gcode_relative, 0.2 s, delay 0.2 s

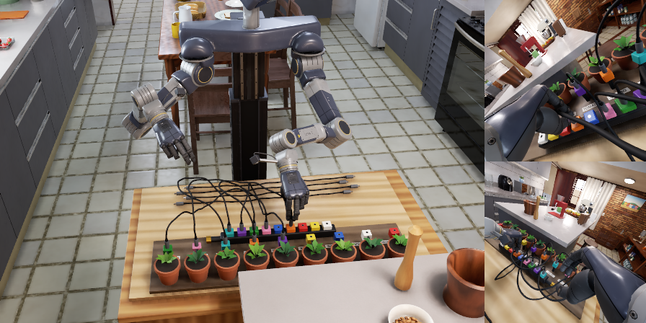R 544 -254 280, 15 40 -91, 93 25 26, 26, tips 15 26 124, 23 67 125, 6 67 125, -10 40 66, -21 39 59. L 658 51 114, 23 1 -97, -96 -14 -23, 0, tips 16 -42 124, 24 -49 125, 6 -57 126, -10 -43 57, -22 -41 51. Base. Camera 1816 -194 1125, -82 7 -56, 9 100 -2

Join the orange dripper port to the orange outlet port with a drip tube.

T2 G91 G1 X-0.3 Y0.0 Z-5.0
